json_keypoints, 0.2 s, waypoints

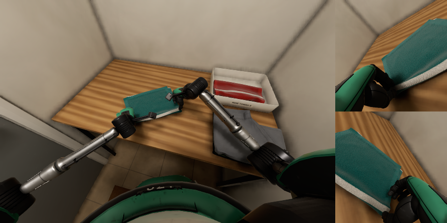R 491 -131 56, -3 0 -100, 97 25 -3, 37, tips 15 21 124, 21 73 125, 4 73 125, -12 74 121, -28 76 109. L 427 112 32, 14 5 -99, -95 -26 -14, 0, tips 17 -45 122, 20 -60 127, 4 -55 125, -13 -50 121, -28 -52 109. Base. Head -7 49. Camera 101 -31 529, 59 -7 -80, -12 -99 -1
{"right": {"points": [494.6, -130.6, 176.0, 463.4, -138.1, 56.9, 518.7, -123.6, 55.3], "thumb": [14.8, 20.9, 124.2], "index": [21.4, 73.2, 124.9], "middle": [4.4, 72.9, 125.1], "ring": [-12.4, 73.7, 121.5], "little": [-27.7, 75.5, 109.3]}, "left": {"points": [410.7, 106.5, 151.1, 417.5, 109.9, 30.9, 436.6, 115.1, 33.8], "thumb": [16.9, -45.1, 122.3], "index": [20.3, -59.9, 126.8], "middle": [4.3, -55.2, 125.1], "ring": [-12.8, -50.0, 121.4], "little": [-28.0, -51.8, 109.4]}, "base": [0.0, 0.0, 0.000], "head": [-0.119, 0.851]}

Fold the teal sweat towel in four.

{"right": {"points": [498.8, -129.6, 183.9, 463.7, -137.7, 65.7, 520.6, -123.3, 62.4], "thumb": [14.9, 20.3, 124.2], "index": [21.4, 73.8, 124.9], "middle": [4.4, 73.5, 125.0], "ring": [-12.4, 74.2, 121.4], "little": [-27.6, 75.8, 109.3]}, "left": {"points": [410.8, 106.6, 151.1, 417.5, 109.9, 30.9, 436.6, 115.2, 33.8], "thumb": [20.9, -78.2, 102.2], "index": [19.6, -33.1, 114.4], "middle": [4.9, -44.8, 119.7], "ring": [-12.8, -50.8, 121.4], "little": [-27.9, -51.8, 109.4]}}
